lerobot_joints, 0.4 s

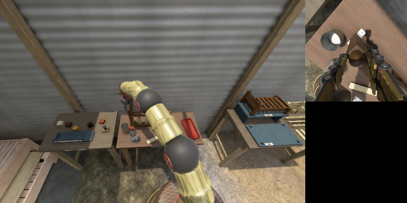R joints -21 49 19 55 0 56 159, 752 275 239, 1 1 -100, 66 -75 0, 37. Torso joints 261. Camera 60 184 1082, 67 -11 -73, -15 -99 0
{"j1.pos": -20.8, "j2.pos": 49.3, "j3.pos": 18.8, "j4.pos": 54.9, "j5.pos": 0.2, "j6.pos": 56.1, "j7.pos": 159.2, "grip.pos": 28, "t1.pos": 260.7}

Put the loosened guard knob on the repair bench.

{"j1.pos": -20.8, "j2.pos": 49.7, "j3.pos": 18.1, "j4.pos": 55.3, "j5.pos": 0.1, "j6.pos": 56.1, "j7.pos": 167.5, "grip.pos": 13, "t1.pos": 260.7}
